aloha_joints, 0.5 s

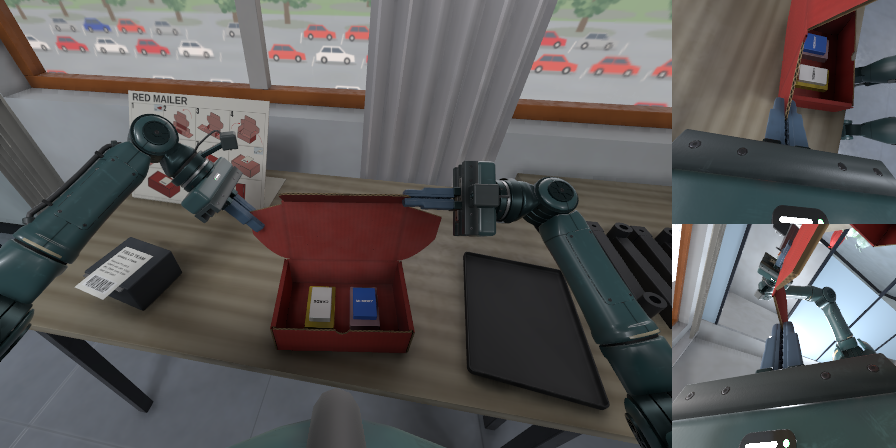R joints 31 30 -15 91 121 -75 70, 487 -116 259, 3 100 1, -72 3 -70, 2. L joints 57 35 -41 79 93 -91 -61, 529 146 172, -5 -64 -76, -100 9 0, 2. Torso joints 319. Base. Head 0 41. Camera 113 0 534, 75 0 -66, 0 -100 0
[0.988, 0.606, -0.717, 1.386, 1.623, -1.596, -1.069, 0.02, 0.540, 0.530, -0.255, 1.583, 2.115, -1.314, 1.220, 0.02, 0.319, 0.000, 0.000, 0.000, 0.001, 0.721]

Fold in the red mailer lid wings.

[0.990, 0.604, -0.718, 1.379, 1.626, -1.603, -1.069, 0.00, 0.438, 0.462, -0.166, 1.605, 2.031, -1.374, 0.488, 0.01, 0.319, 0.000, 0.000, 0.000, -0.002, 0.721]
